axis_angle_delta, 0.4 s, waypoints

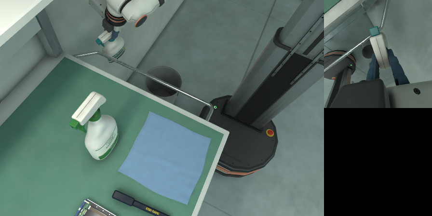R 244 -652 893, -15 -28 -95, -23 -92 31, 24. Camera 736 -277 1523, -44 -14 -89, -45 89 9

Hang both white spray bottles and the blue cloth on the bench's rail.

position: -0.5 3.9 -3.5; rotation: 0.50 0.09 0.86 13.1; gripper: 0.0
